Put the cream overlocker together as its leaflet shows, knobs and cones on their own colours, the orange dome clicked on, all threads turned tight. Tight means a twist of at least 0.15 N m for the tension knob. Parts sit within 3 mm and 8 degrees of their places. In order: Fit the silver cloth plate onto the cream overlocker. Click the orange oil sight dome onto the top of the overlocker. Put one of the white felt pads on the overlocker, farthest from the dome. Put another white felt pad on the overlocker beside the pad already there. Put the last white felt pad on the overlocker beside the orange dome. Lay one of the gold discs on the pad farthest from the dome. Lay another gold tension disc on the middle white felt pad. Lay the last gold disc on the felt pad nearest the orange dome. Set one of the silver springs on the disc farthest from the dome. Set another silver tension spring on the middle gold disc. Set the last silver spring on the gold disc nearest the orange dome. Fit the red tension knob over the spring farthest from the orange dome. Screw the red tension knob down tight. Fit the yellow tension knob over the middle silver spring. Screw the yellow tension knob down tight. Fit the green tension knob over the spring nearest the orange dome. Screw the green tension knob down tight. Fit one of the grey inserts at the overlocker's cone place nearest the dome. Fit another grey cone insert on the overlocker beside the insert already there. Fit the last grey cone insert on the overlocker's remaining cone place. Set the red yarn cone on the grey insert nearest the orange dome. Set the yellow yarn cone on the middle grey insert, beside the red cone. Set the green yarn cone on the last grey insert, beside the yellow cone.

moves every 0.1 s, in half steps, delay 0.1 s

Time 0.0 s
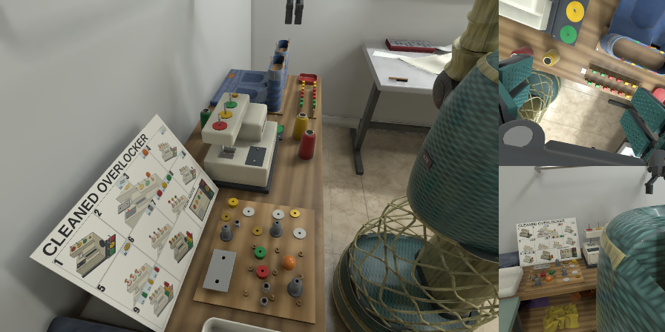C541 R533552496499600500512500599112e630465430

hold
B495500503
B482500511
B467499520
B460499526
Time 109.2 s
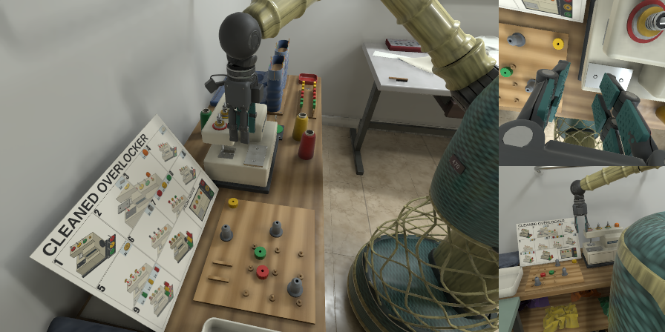C541 R494596388501600500529499596041e577511469

R517536395499488502500e474512433
R517536395500490500500e472516432
R517538395498490499500e475520428
R516538397497488500500e477520428
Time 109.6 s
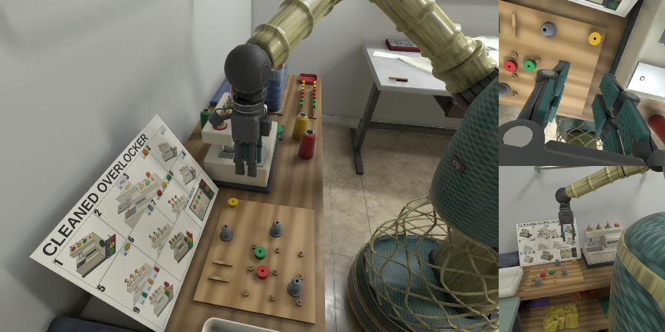C541 R497604365500600500522499598041e572514454

R519540396499488502500e478524426
R518540398499490502500e478526423
R518546398500490500500e479530422
R517550402500490500500e479534422
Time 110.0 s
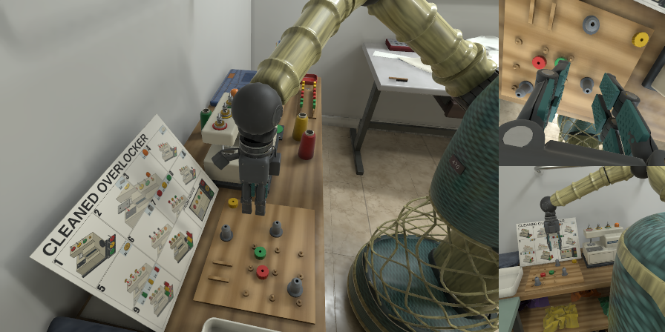C541 R501614343500600501513499599041e567520437

R516554404499490502500e482538424
R513560419499492502500
R512562438
R506554467498498499500
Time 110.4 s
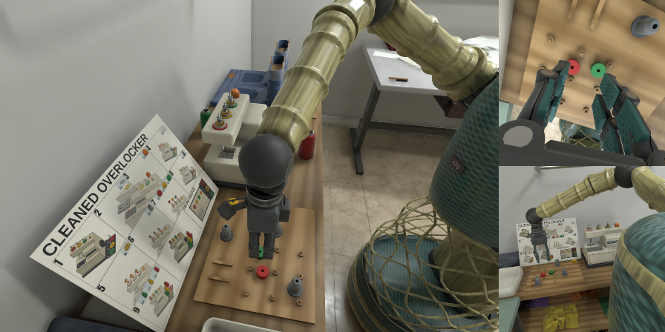C541 R504626326500600501508499600041e564528422

R502542490
R499522502
R502506501499500502500
hold
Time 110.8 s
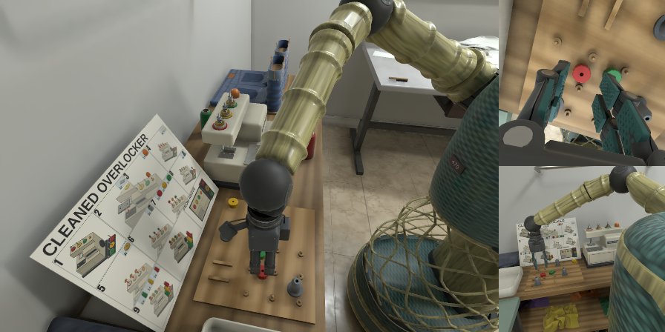C541 R505632324500600500507500600041e563531420

hold
R499500502
hold
R499500502
hold
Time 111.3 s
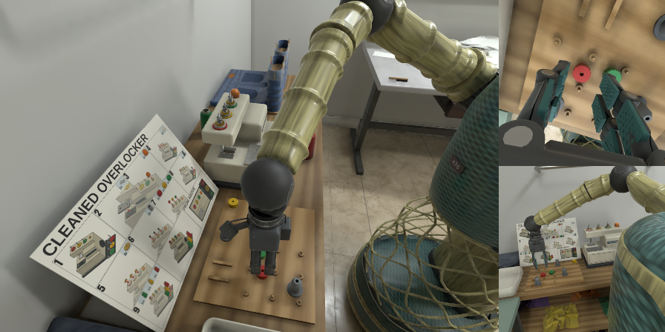C541 R505632324500600500507500600041e563531420

R499500502
hold
hold
R500520500e492514501
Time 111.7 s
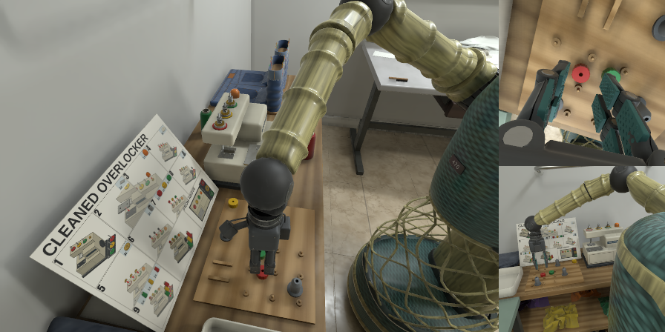C541 R504632325500600500507500600041e563531420

R501540498e488522499
R501550498e489524495
R503548500e490522493
R502536501
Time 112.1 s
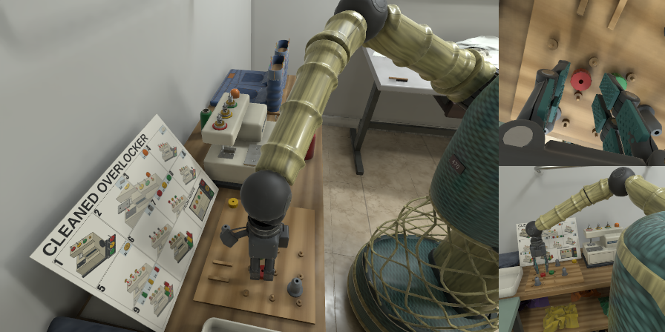C541 R505641325500600500507500600041e560536420

R500524500
hold
R500504500
R500500500
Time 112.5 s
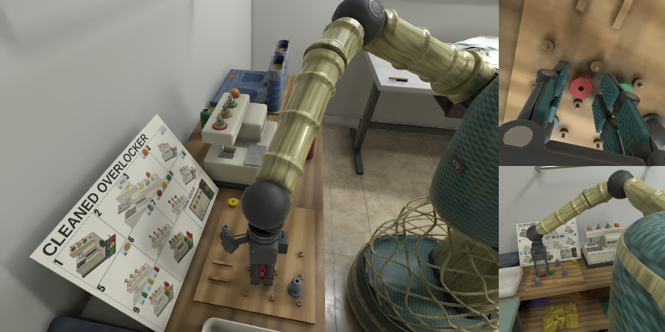C541 R505645325500600500507500600041e560537419

hold
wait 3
R501498498
hold
hold
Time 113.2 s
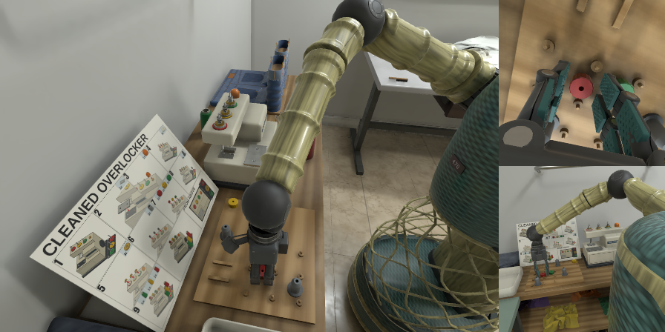C541 R505644324500600500507500600041e560537419

hold
R500500500500500500481
hold
hold
hold
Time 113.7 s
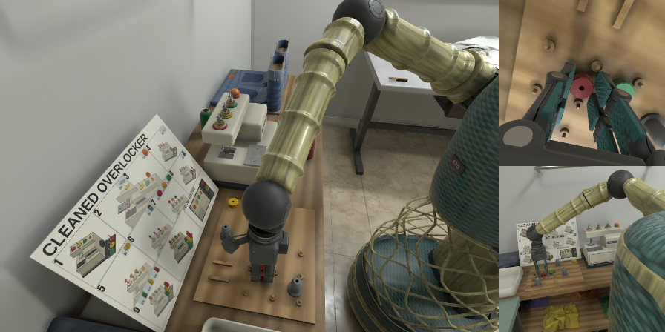C541 R505644324500600500507500600026e560537419

R500498500
R500482500500500500495
R500462503
R499438509500496500500e510474517
R496422517500492500500e510470527
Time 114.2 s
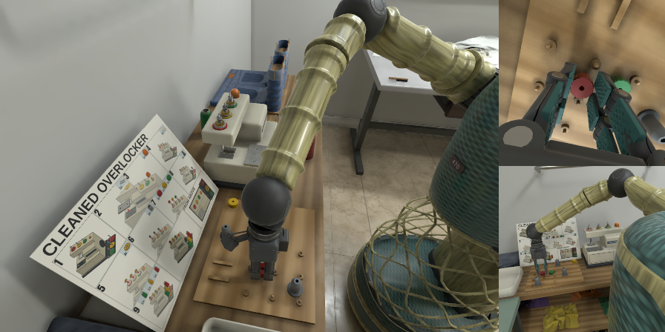C541 R505639325500600500507500600026e561533421

R488414535500482500500e511468544
R482414553500470500500e509470557
R477420567500464500500e506476568
R476428576501464498500e506480572
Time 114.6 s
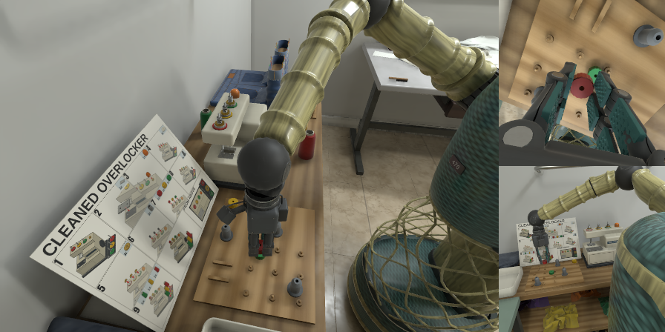C541 R502621333499600500490500600026e563527433

R474436582501464498500e506486572
R472442585501464498500e507490573
R472448588500464500500e507494573
R470450591500464500500e509496575
